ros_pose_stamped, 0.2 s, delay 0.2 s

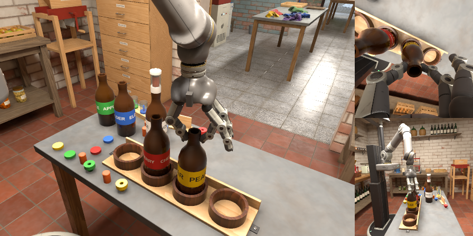R 458 -390 223, 3 -7 -100, 43 -90 7, 26, tips 0 -25 175, 30 95 176, 0 24 177, -30 95 176. Camera -14 -685 612, 68 51 -52, 61 -79 3
pose: {position: {x: 0.4580, y: -0.3899, z: 0.2230}, orientation: {x: 0.975, y: 0.221, z: 0.009, w: 0.036}}
gripper: {position: 0.0258}
thumb: {thumb_x: 0.0000, thumb_y: -0.0255, thumb_z: 0.1745}
index: {index_x: 0.0303, index_y: 0.0950, index_z: 0.1756}
middle: {middle_x: 0.0000, middle_y: 0.0236, middle_z: 0.1772}
ring: {ring_x: -0.0303, ring_y: 0.0950, ring_z: 0.1756}

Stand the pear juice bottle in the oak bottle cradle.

pose: {position: {x: 0.4576, y: -0.3885, z: 0.2222}, orientation: {x: 0.975, y: 0.221, z: 0.008, w: 0.036}}
gripper: {position: 0.0221}
thumb: {thumb_x: 0.0000, thumb_y: -0.0270, thumb_z: 0.1745}
index: {index_x: 0.0303, index_y: 0.0950, index_z: 0.1755}
middle: {middle_x: 0.0000, middle_y: 0.0238, middle_z: 0.1772}
ring: {ring_x: -0.0303, ring_y: 0.0950, ring_z: 0.1755}
